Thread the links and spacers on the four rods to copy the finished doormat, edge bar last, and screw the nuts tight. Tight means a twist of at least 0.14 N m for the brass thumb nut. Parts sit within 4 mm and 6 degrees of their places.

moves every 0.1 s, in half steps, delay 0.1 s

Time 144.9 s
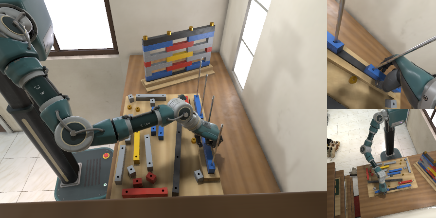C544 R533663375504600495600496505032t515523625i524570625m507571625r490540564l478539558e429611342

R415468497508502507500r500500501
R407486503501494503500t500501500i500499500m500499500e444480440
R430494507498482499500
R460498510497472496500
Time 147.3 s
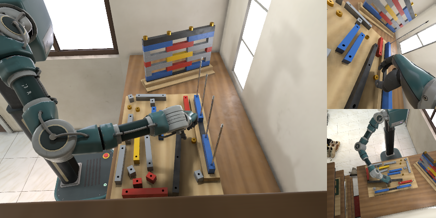C544 R515661387523597502516494599031t515524624i524570626m507570625r490540565l478539559e428604335

R521504516496462495500
R517504514497462494500
R515504510497462494500
R513510509496470495500
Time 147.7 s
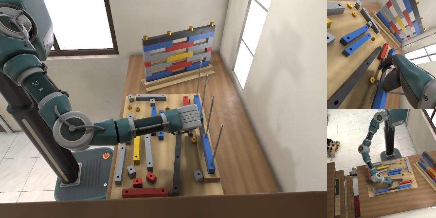C544 R519662391526596506488497599031t515524624i524570626m507570625r490540565l478539559e436605344

R516526509496484498500
R514530508
hold
R499502502
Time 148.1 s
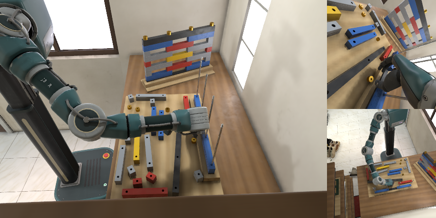C544 R523666392526596507477499597031t515524624i524570626m507570625r490540565l478539559e440606351

hold
hold
R496512503
R496526503
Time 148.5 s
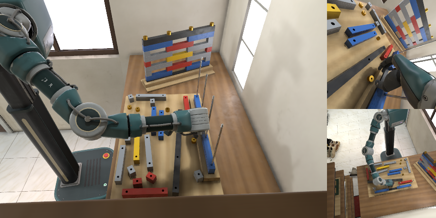C544 R523667392526596507478499597031t515524624i524570626m507570625r490540565l478539559e440606351

R496530500
R497526496
R498524495
R498522495t500503500i500496500m500497500
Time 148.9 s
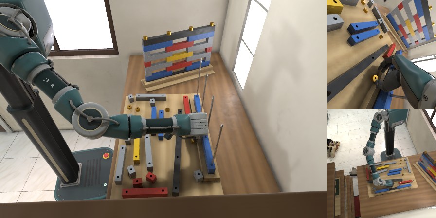C544 R523673391526596507478499597031t515524624i524570626m507570625r490540565l478539559e441608353

R498518495t500505500i500494500m500495500
R497514496t500501500i500494500m500495500
R498508499t500499500i500493500m500495500
R498506499i500493500m500495500
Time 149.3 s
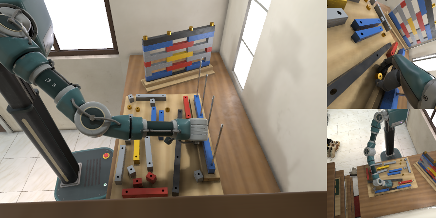C544 R523676390526596508478498597024t515526625i524565626m507565625r490540565l478539559e441608355

Ri500492499m500495500
Ri499491499m500495500
Ri499490499m500495500
R497508494i499490499m500494500
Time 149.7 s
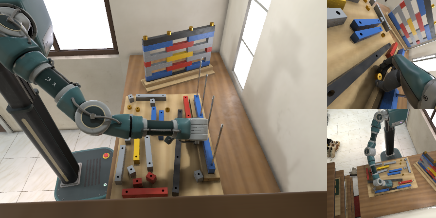C544 R523676391526596508478498597021t515525625i525562627m507559626r490540565l478539559e442608355

R496506486498506499500t500503499i499493498m500499499
R492506477496514498500t500509498i498492497m499498498l501501499
R486504463496524498500t501513497i498491496m499496497r500500497l501501498e469502453
R480502457498530499500t501513497m499493497l501500497
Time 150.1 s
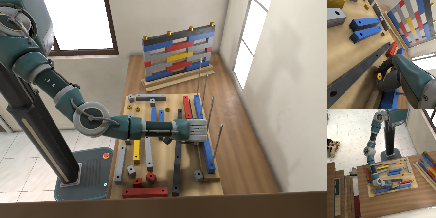C544 R523676389527596506484498599016t515527624i524557626m506558625r490540565l479539559e438609350

R478500453497534501500r500500497l500500497
R477500455498536499500r500500497
R479498454498538499500r500500497l500500498
R479498454500536500500r500500497l501501498
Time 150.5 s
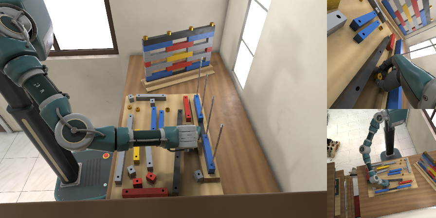C544 R519676379528596499508499600015t515527624i524556626m506557625r491540561l479539556e428609339

R480496457500534500500
R483496461498532499500t500511498i499495499r499501498l500501498
R487496470498526499500t500508498i499497499m500496498r499501498l500500498
R490498481501518498500t500506499m500497499l500500499
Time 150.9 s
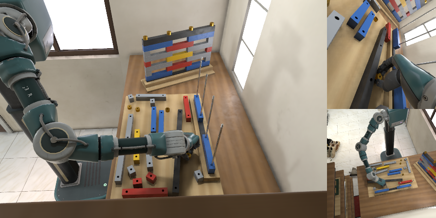C544 R515676370526596492532499595015t515527624i524556626m506557625r490540558l479541553e421606332

R493498492501510498500t500502499i500499499m500499499r500500501
R495500497500504500500t501500500i500501500m500501500l501500501
Rt500499500
Rt500499500i500502500m500502500
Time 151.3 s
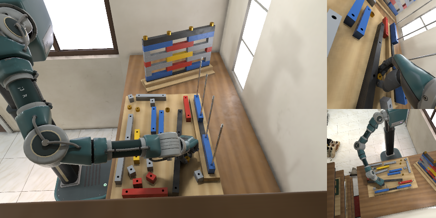C544 R514676367526596491538499593017t515526624i524557626m506558625r490540559l479540553e419606330

Rt500498500i500503500m500502500
Rt500495500i500507500m500507500r500500501l500500501
Rt500494500i500512500m500510500r500500502l500499502
Rt500497500m500509500
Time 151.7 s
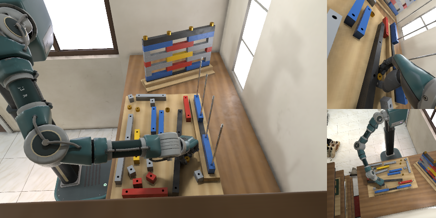C544 R514676368526596491538499593026t515522624i524563626m506563625r490540560l479540554e419606330

Rt500501500r500500502l500500502
Rt500503500r500500502l500500502
Rr500500502
Rr500500502l500500502
Rr500500502
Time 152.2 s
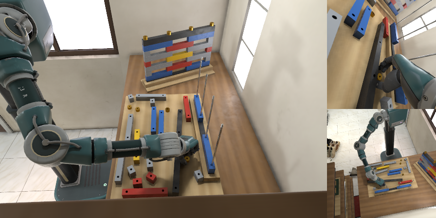C544 R514676368526596491538499593033t515523624i524571626m506570625r490540564l478540558e419606330

Rr500500502l500500502
R498494504r500500502
R500478509
R503460515l501499501
R499446527502504501500
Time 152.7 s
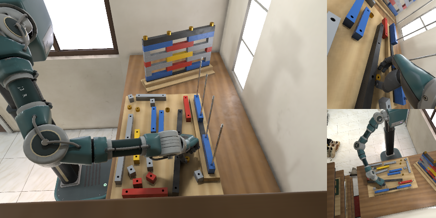C544 R515672369526596491538499593033t515523624i524571626m506570625r490540566l478539559e420605330

R491446541505510503500
R479462559511520509500e498484487
R467482573515528510500
R458494580517532514500
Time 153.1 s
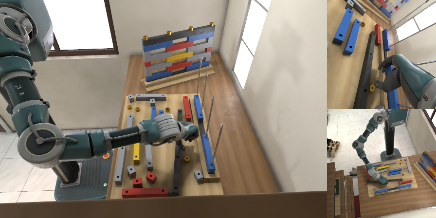C544 R511665380520598494549495587033t515523624i524571626m506570625r490540566l479539560e419601327

R456496583519532515500
R457494582520532513500
R457494582518532512500
R457494582518532512500
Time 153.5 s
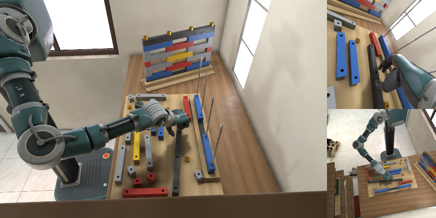C544 R503664397510599504568490573033t515523624i524571626m506570625r490540566l479539560e417605328

R457496582517532514500
R457496582517532514500
R458494580518534512500
R456496581520534513500
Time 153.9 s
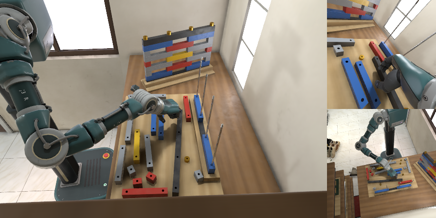C544 R494663414503599515584489554033t515523624i524571626m506570625r490540566l479539560e415614333

R456496581519532515500
R457496582517532514500
R458496580518532512500
R461496570518532512500
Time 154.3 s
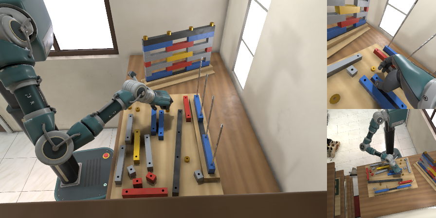C544 R485662431498596529595492532033t515523624i524571626m506570625r490540566l479539560e411626344

R465498559516532513500
R471500553514528512500
R474504547513524509500
R476514544509514505500
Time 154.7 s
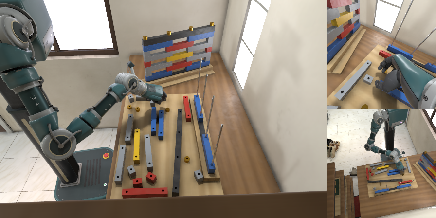C544 R480662442497592540599498511033t515523624i524571626m506570625r490540566l479539560e405635355

R478520540
R486516526500500500500
hold
hold
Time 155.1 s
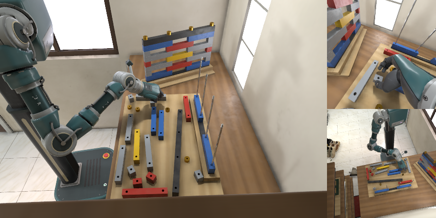C544 R477665447497591541600499509033t515523624i524571626m506570625r490540566l479539560e403638360

hold
R498514504
R498530504500498500500
R498540504
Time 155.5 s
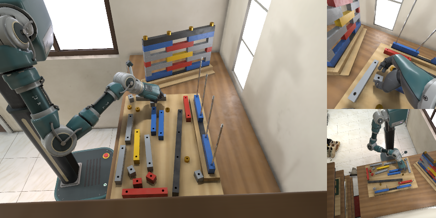C544 R477668447497591541600499509033t515523624i524571626m506570625r490540566l479539560e402638360

R499540502t500503500i499496500m500497500
R497534501t500505500i499494500m500495500
R497522501i500494500
R499510502t500504500i500494500m501495500
